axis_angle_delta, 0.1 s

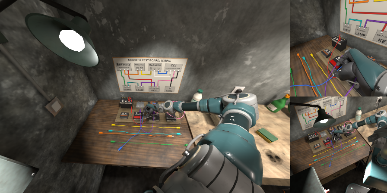R 485 -353 114, 20 58 -79, 97 -23 7, 8, tips 15 29 125, 16 61 125, 6 43 74, -10 41 66, -21 39 60. Base. Camera 120 -65 718, 58 -47 -66, -63 -77 0

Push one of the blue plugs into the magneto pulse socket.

position: 0.0 0.0 0.6; rotation: 0.92 0.40 0.00 1.2; gripper: 2.6; thumb: 2.0 -1.8 0.1; index: 0.0 0.0 0.0; middle: 0.0 0.0 -0.1; ring: 0.0 0.0 0.0; little: 0.0 0.0 -0.1
